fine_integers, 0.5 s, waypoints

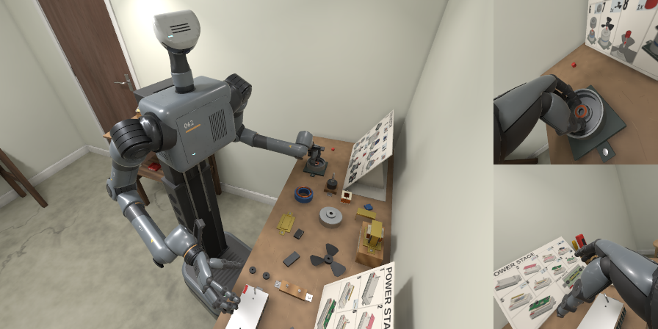R 463 -240 211, 77 50 -39, 61 -76 22, 96, tips 17 -13 122, 29 106 123, 6 107 125, -18 107 121. L 261 568 40, 12 0 -99, 20 -98 2, 15, tips 17 -23 124, 25 -66 125, 6 -44 68, -13 -41 61. Base. Camera 746 -434 897, -56 55 -62, 74 67 -7
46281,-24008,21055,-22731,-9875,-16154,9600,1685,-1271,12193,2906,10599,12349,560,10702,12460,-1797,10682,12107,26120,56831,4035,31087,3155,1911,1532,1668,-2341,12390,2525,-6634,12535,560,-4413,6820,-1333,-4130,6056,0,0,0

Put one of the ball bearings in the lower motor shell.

46294,-24013,21048,-22731,-9875,-16153,9600,1682,-1267,12195,2905,10593,12351,560,10697,12462,-1797,10676,12109,26152,56809,3953,31092,3146,1924,1670,1663,-2219,12386,2527,-6749,12538,560,-4412,6830,-1346,-4127,6066,-1,0,2
